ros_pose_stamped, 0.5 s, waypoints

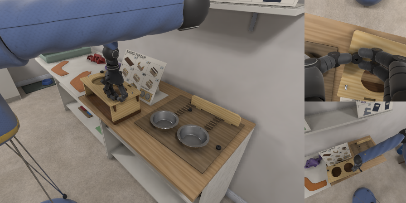R 605 -170 156, 0 0 -100, 3 100 0, 12, tips 0 -18 158, 15 15 160, -15 17 160. Base. Camera 55 -794 685, 68 48 -56, 57 -82 0
pose: {position: {x: 0.6049, y: -0.1704, z: 0.1562}, orientation: {x: 0.017, y: 1.000, z: 0.001, w: 0.001}}
gripper: {position: 0.0120}
thumb: {thumb_x: 0.0000, thumb_y: -0.0184, thumb_z: 0.1583}
index: {index_x: 0.0152, index_y: 0.0151, index_z: 0.1599}
middle: {middle_x: -0.0152, middle_y: 0.0172, middle_z: 0.1604}
base: {forward: 0.0000, left: 0.0000, turn_left: 0.000}

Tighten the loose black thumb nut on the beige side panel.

pose: {position: {x: 0.6019, y: -0.1695, z: 0.1568}, orientation: {x: 0.479, y: 0.878, z: -0.003, w: 0.001}}
gripper: {position: 0.0000}
thumb: {thumb_x: 0.0000, thumb_y: -0.0137, thumb_z: 0.1559}
index: {index_x: 0.0152, index_y: 0.0106, index_z: 0.1577}
middle: {middle_x: -0.0152, middle_y: 0.0116, middle_z: 0.1579}
